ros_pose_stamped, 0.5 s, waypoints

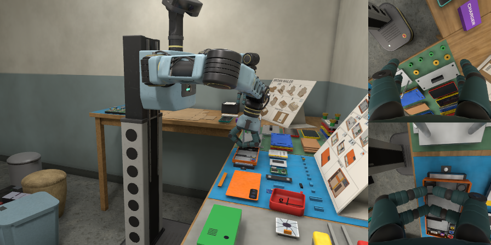R 354 -70 24, -21 0 -98, 98 -1 -21, 7, tips 19 -11 110, 19 12 110, -19 6 108, -19 -7 108. L 331 370 154, 0 0 -100, 50 87 0, 112, tips 19 66 131, 19 -66 131, -19 -66 131, -19 66 131. Base. Camera 448 -1014 321, -32 92 -21, 94 33 1
right_pose: {position: {x: 0.3540, y: -0.0701, z: 0.0236}, orientation: {x: -0.705, y: -0.701, z: 0.073, w: 0.073}}
right_gripper: {position: 0.0065}
right_thumb: {thumb_x: 0.0186, thumb_y: -0.0108, thumb_z: 0.1097}
right_index: {index_x: 0.0186, index_y: 0.0119, index_z: 0.1099}
right_middle: {middle_x: -0.0186, middle_y: 0.0065, middle_z: 0.1075}
right_ring: {ring_x: -0.0186, ring_y: -0.0065, ring_z: 0.1076}
left_pose: {position: {x: 0.3312, y: 0.3698, z: 0.1539}, orientation: {x: -0.258, y: -0.966, z: 0.002, w: 0.000}}
left_gripper: {position: 0.1117}
left_thumb: {thumb_x: 0.0186, thumb_y: 0.0661, thumb_z: 0.1311}
left_index: {index_x: 0.0186, index_y: -0.0660, index_z: 0.1311}
left_middle: {middle_x: -0.0186, middle_y: -0.0660, middle_z: 0.1311}
left_ring: {ring_x: -0.0186, ring_y: 0.0661, ring_z: 0.1311}
base: {forward: 0.0000, left: 0.0000, turn_left: 0.000}

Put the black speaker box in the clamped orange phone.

right_pose: {position: {x: 0.3541, y: -0.0696, z: 0.0158}, orientation: {x: -0.705, y: -0.701, z: 0.073, w: 0.073}}
right_gripper: {position: 0.0000}
right_thumb: {thumb_x: 0.0186, thumb_y: -0.0070, thumb_z: 0.1072}
right_index: {index_x: 0.0186, index_y: 0.0069, index_z: 0.1069}
right_middle: {middle_x: -0.0186, middle_y: 0.0049, middle_z: 0.1063}
right_ring: {ring_x: -0.0186, ring_y: -0.0049, ring_z: 0.1063}
left_pose: {position: {x: 0.3311, y: 0.3701, z: 0.1538}, orientation: {x: -0.258, y: -0.966, z: 0.001, w: 0.000}}
left_index: {index_x: 0.0186, index_y: -0.0661, index_z: 0.1311}
left_middle: {middle_x: -0.0186, middle_y: -0.0661, middle_z: 0.1310}
left_ring: {ring_x: -0.0186, ring_y: 0.0661, ring_z: 0.1310}
base: {forward: 0.0000, left: 0.0006, turn_left: 0.000}
